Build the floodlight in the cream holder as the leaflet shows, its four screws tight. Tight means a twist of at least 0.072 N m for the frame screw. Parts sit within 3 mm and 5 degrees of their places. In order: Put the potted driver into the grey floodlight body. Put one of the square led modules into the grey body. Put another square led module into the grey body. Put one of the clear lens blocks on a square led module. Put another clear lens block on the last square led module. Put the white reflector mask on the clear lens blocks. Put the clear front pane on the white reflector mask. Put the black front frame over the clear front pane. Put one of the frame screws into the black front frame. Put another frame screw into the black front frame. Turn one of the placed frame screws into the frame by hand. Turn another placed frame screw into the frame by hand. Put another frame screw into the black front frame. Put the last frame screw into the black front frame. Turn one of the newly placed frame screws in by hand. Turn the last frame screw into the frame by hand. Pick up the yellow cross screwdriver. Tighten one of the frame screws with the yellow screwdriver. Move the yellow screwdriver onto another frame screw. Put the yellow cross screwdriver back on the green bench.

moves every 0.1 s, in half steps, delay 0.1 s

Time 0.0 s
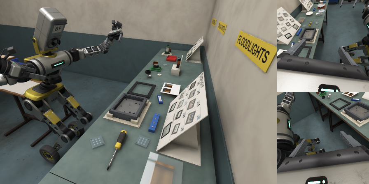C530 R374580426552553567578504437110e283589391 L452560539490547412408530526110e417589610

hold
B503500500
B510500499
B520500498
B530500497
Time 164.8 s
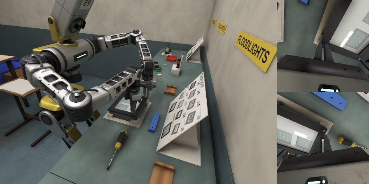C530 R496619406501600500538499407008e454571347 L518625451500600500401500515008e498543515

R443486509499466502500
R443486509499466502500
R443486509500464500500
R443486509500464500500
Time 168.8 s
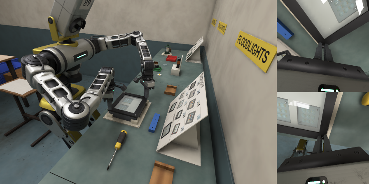C530 R465626417500600500501500400008e451581347 L518625451501600500470501595008e498545516

R500500500500598500500 L497500503502594501500e499500502
R500498500500596500500e501498503 L497500503502594501500
R500498500500596500500e504486499 L497500503502596501500
R500498500500598500500 L497500503501596503500
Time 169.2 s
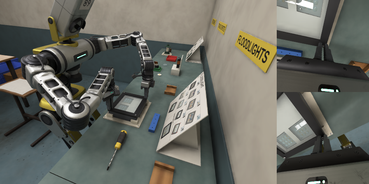C530 R465626417500600500433500425008e451581347 L518625451501600500541500591008e498546516

R500498500500598500500 L497500503501594503500
R500498500500590500500 L496500505502588501500
R500498500500556500500 L498500506502556501500
hold
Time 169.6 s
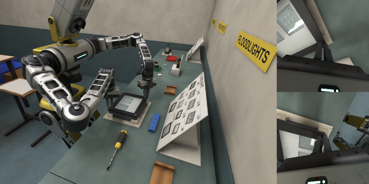C530 R465626417500600500401500485008e450583348 L518625451500600499588500547008e498548517

hold
hold
R498498499499500502510 L499500504502500501510
R498498499499500502507 L499500504502500501507
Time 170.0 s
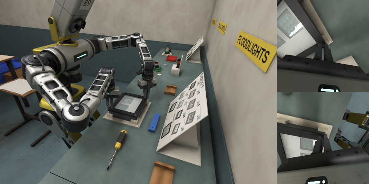C530 R465626417500600500401500488008e450583348 L518625451500600500590500543010e498548517

hold
hold
R500502500 L500500500
hold
R500504500500476500500 L500502500500476500500
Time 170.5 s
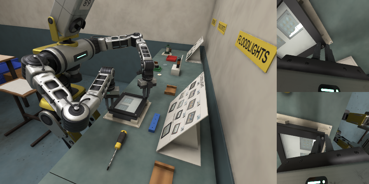C530 R465625417500600500401500488015e450583348 L518626451500600500590500543015e498548517

R500502500500434500500 L500502500500432500500e499490496
R500500500500404500500 L500502500500402500500
R500500500500394500500e507474498 L501498498498394499500
R500500500501394498500 L500500500500392500500
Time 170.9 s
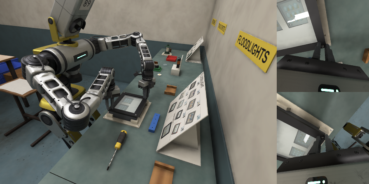C530 R465626417500600500415500447015e451581347 L518626451500600500563500578015e498547516

R500500500501394498500 L500500500500392500500
R500500500500394500500 L500500500500392500500
R500500500500394500500 L500500500500394500500
R500500500500392500500 L500500500500394500500e499490496
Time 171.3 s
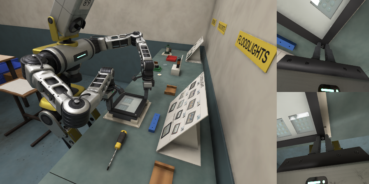C530 R465626417500600500480500402015e452576346 L518626451500600500485500599015e498546516

R500500500500392500500 L500500500500392500500
R500498500500394500500 L500498500500392500500
R500498500500394500500 L500500500500394500500
R500500500500394500500 L500500500500394500500e500490494
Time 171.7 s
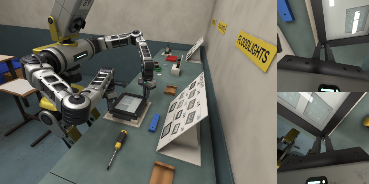C530 R465626417500600500558500419015e453573346 L518626451500600500417500556015e498544516

R500502500500394500500 L500500500500392500500
R500500500500394500500 L500500500501392498500
R500500500500394500500 L500500500502394501500e499488491
R500500500500394500500 L500500500500394500500
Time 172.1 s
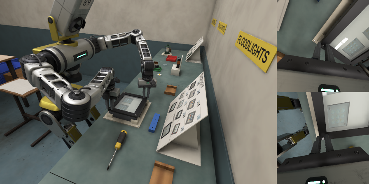C530 R465626417500600500599500487015e454569346 L518626451500600500402500478015e498542515

R500500500500394500500 L500500500500392500500
R500500500500394500500 L500500500500392500500
R500498500500394500500e504480501 L501500498500392500500e499484491
R500498500500394500500 L498500499500394500500
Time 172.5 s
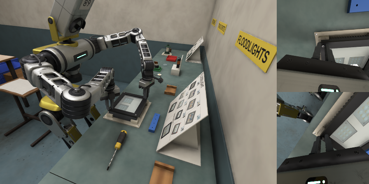C530 R465626417500600500578500563015e454567346 L518626451500600500450500414015e498540514

R500500500500392500500 L500498500500394500500
R500500500500392500500 L500500500500392500500e501508503
R500500500500394500500 L500500500502392501500
R500500500498394499500 L499500502502394501500
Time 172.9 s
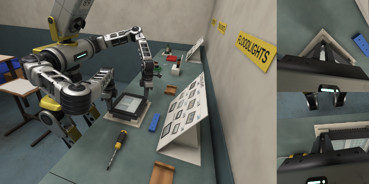C530 R465626417500600500507500600015e455563346 L518626451500600500529500404015e497538513

R500500500498394499500 L500500500501394498500
R500500500499394502500 L500500500500392500500
R500500500499394502500 L500500500500392500500
R500500500500418500500 L500500500500418500500
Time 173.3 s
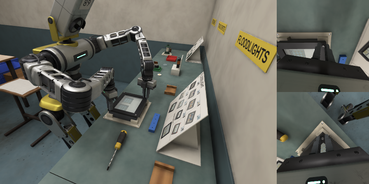C530 R464626417500600500432500574015e455561347 L517626451500600500590500456015e497537512

R500500500500460500500 L500500500500462500500e498490493
L500500500500490500500
hold
hold
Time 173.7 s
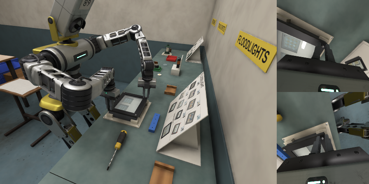C530 R465626417500600500410500543015e455560347 L518626451500600500600500492015e497535511

R500500500500500500485 L500500500500502500485
hold
L500500500500500500500
hold
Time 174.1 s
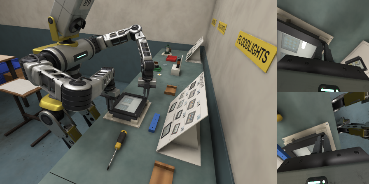C530 R465626417500600500410500543008e455560347 L518626451500600500600500492008e497535511

R500500500500526500500 L500500500500524500500
R500500500500568500500e500500500 L500500500500568500500
R500500500500596500500 L500500500500596500500
R500500500500604500500 L498500499500604500500
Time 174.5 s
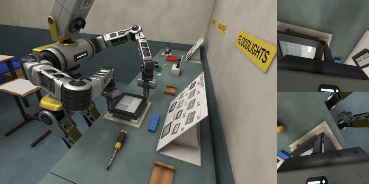C530 R465626417500600500429500571008e455560347 L518626451500600500591500459008e497536511

R500500500500606500500 L498500499500606500500
R500500500500606500500 L498500499500608500500
R500500500501606498500 L498500499499608502500
R500500500500606500500 L497500501499606502500e501508504
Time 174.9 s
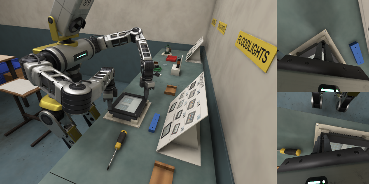C530 R465626417500600500503500600008e455563346 L518626451500600500533500405008e498539513

R500500500500606500500 L497500501500606500500
R500500500500606500500 L497500501500606500500
R500500500500604500500e498508499 L497500501500606500500
R500500500500604500500 L497500501500608500500
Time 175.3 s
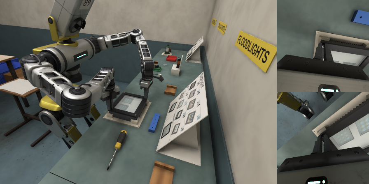C530 R465626417500600500574500567008e454566346 L518626451500600500454500411008e498542514

R500500500500606500500 L497500501502608501500
R498500499500606500500 L497500501502606501500e501502498
R498500499500606500500 L499500502499606502500
R498500499500606500500 L499498502499606502500
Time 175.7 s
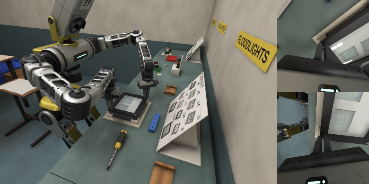C530 R465626417500600500600500493008e454569346 L518626451501600500404501473008e498543515

R498500499500606500500 L499498502502606501500
R498500499500606500500 L499498502502606501500
R498500499499606502500e499508502 L499498502500606500500
R498500499499606502500 L499498502500608500500
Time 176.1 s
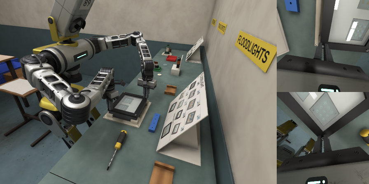C530 R465626417501600501563500422008e453572346 L518626451500600500414500552008e498546516

R498500499500604500500 L499498502500608500500e500500500
R498500499500604500500 L499498502500606500500
R498500499499606502500 L499498502500606500500
R498500499499606502500 L499498502500606500500
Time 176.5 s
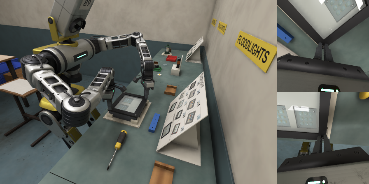C530 R465626417500600500478500403008e452576346 L518626451500600499490501599008e498547517

R498500499500606500500 L500498500502606501500
R498498499500606500500 L500498500502606501500e501500498
R498498499500606500500 L500498500500606500500
R497498501500604500500 L500498500500608500500
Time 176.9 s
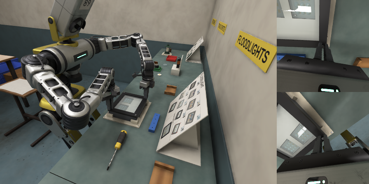C530 R465626417500600500419500441008e451579347 L518626451500600500557500582008e498548517

R497498501499580502500 L500498500500584500500
R497498501499538502500 L500498500500538500500
R500498500500510500500
hold
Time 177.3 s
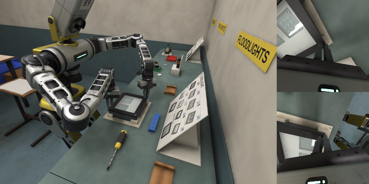C530 R465626417500600500401500484008e450583348 L518626451500600500589500546008e498549517

hold
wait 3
R497496501 L498496499
hold
hold
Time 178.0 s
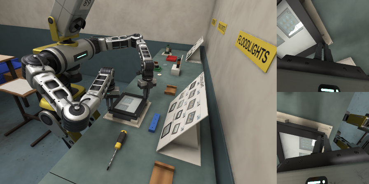C530 R465626417500600500401500484008e450583348 L518626451500600500588500547008e498549517

R500496500500500500510 L499496502500502500510
R500496500500500500507 L499496502500502500507
R500498500
hold
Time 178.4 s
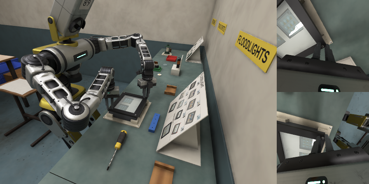C530 R465625417500600500401500484015e451583348 L517625451500600500589500546015e498549518

R500502500500492500500 L500502500500492500500
R500500500500454500500 L498502499500454500500e499490496
R500500500500414500500 L500500500500414500500
R498500499500398500500e506474496 L500498500500396500500
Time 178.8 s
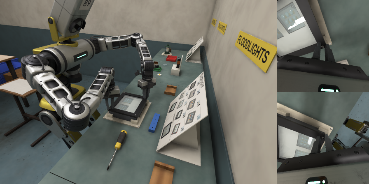C530 R465626417500600500408500461015e451582348 L517626451500600500575500566015e498548517

R500500500500394500500 L500500500500394500500
R500500500500394500500 L500500500500394500500
R500500500499394502500 L500500500500394500500
R500498500500394500500 L500500500501394498500
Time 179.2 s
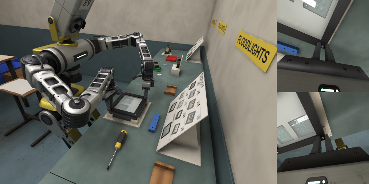C530 R464626417500600500465500406015e452577347 L517626451500600500504500600015e498547517

R500500500500394500500 L500500500500392500500e500490494
R500500500500394500500 L500500500500392500500
R500500500500394500500 L500500500500394500500
R500500500500394500500 L500500500500394500500
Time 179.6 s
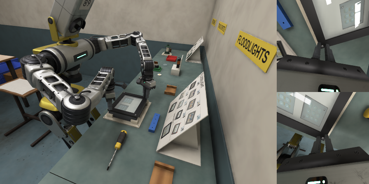C530 R465626418500600500544500410015e453573346 L517626451500600500429500571015e498546516

R500500500500394500500 L500500500500394500500
R500500500500394500500 L500500500500394500500e499490496
R500498500500394500500 L500500500500394500500
R500500500500394500500 L500500500500394500500
